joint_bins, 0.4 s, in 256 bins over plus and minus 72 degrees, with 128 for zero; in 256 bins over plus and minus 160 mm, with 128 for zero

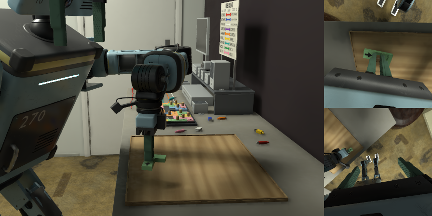R joints 13 145 47 97 144 -96 42, 411 -233 414, 0 0 -100, 0 -100 0, 110. L joints 123 20 -92 109 92 -88 -76, 426 28 93, 0 0 -100, -24 97 0, 12. Torso joints 366. Base. Camera 789 -777 444, -36 90 -24, 93 38 0

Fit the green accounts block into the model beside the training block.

128 128 128 128 128 128 128 255 130 153 131 143 132 125 168 0 128 128 128 128
